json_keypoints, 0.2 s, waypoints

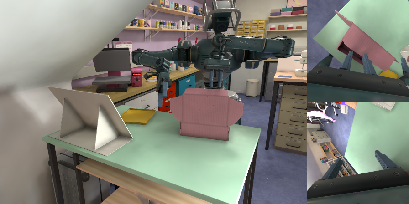R 592 -201 207, 67 18 -72, -61 -41 -68, 100. L 455 28 264, 16 -1 -99, 42 -90 8, 30. Base. Camera 1531 104 484, -90 -34 -28, -34 94 -2
{"right": {"points": [511.5, -222.7, 292.7, 628.6, -176.0, 247.1, 555.6, -225.1, 166.1]}, "left": {"points": [435.9, 29.6, 382.6, 466.0, 5.5, 266.2, 444.9, 51.1, 262.2]}, "base": [0.0, 0.0, 0.000]}

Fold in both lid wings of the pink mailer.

{"right": {"points": [511.4, -221.8, 293.0, 628.5, -175.2, 247.4, 555.5, -224.4, 166.5]}, "left": {"points": [436.7, 76.9, 393.2, 488.2, 31.1, 285.0, 443.6, 108.0, 269.0]}, "base": [0.0, -0.1, 0.000]}
